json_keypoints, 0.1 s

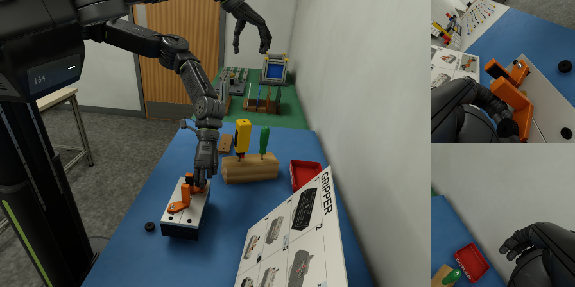R 623 142 441, 2 -1 -100, 96 29 1, 58, tips 12 4 105, 18 74 106, 3 75 106, -11 75 102, -23 77 91. L 527 -47 113, 0 0 -100, -9 100 0, 20, tips 14 -24 104, 20 -56 105, 6 -58 105, -8 -34 48, -18 -34 44. Base. Camera 646 -591 570, -13 85 -51, 99 16 3
{"right": {"points": [620.8, 143.0, 560.8, 585.3, 130.7, 440.3, 660.2, 153.3, 441.3], "thumb": [12.4, 3.8, 104.6], "index": [17.9, 74.5, 105.8], "middle": [3.3, 74.8, 105.6], "ring": [-11.1, 75.2, 101.7], "little": [-23.3, 76.7, 91.1]}, "left": {"points": [526.8, -46.9, 233.2, 525.4, -26.6, 113.3, 529.0, -66.5, 113.2], "thumb": [14.0, -24.3, 103.8], "index": [19.5, -56.0, 104.8], "middle": [5.6, -57.9, 104.7], "ring": [-8.5, -34.3, 48.1], "little": [-18.0, -34.1, 43.7]}, "base": [0.0, 0.0, 0.000]}

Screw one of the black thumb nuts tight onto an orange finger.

{"right": {"points": [621.5, 143.0, 560.5, 585.8, 130.6, 440.0, 660.9, 153.4, 441.0], "thumb": [12.4, 3.9, 104.6], "index": [17.9, 74.6, 105.8], "middle": [3.3, 74.6, 105.5], "ring": [-11.0, 75.0, 101.7], "little": [-23.0, 76.0, 91.2]}, "left": {"points": [528.4, -46.3, 233.4, 523.0, -27.9, 113.5, 534.1, -64.2, 113.4], "thumb": [15.0, -24.3, 103.8], "index": [19.5, -57.0, 104.8], "middle": [5.6, -58.9, 104.7], "ring": [-8.5, -33.3, 48.1], "little": [-18.0, -34.1, 44.7]}}
